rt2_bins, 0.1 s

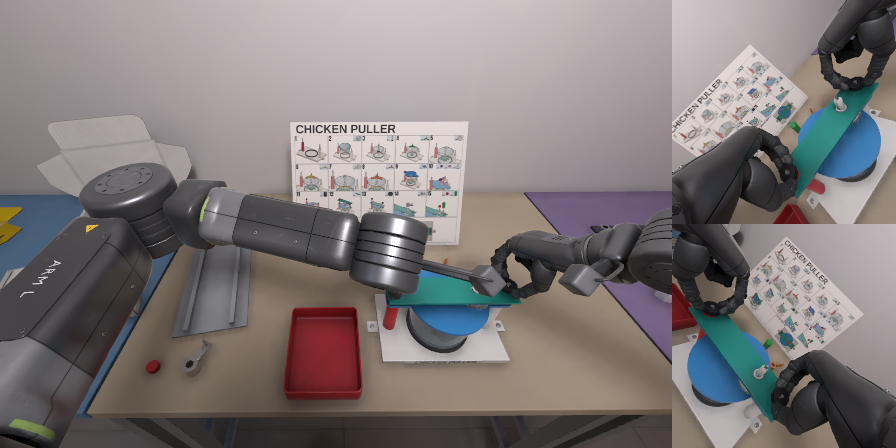R 408 -266 146, 5 2 -100, 90 42 5, 20, tips 15 30 124, 23 64 125, 5 65 125, -10 40 63, -21 39 56. L 392 -76 147, 5 -1 -100, -96 27 -5, 20, tips 16 -29 124, 24 -64 125, 6 -65 125, -10 -40 62, -21 -40 56. Base. Camera 85 4 546, 75 6 -66, 8 -100 0

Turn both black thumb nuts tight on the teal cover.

0 128 128 127 126 128 123 243 128 126 130 128 129 129 128 128 128 128 128 127 127 128 128 128 128 128 128 128 124 242 128 127 127 128 128 128 128 128 128 128 128 127 128 128 128 128 128 128
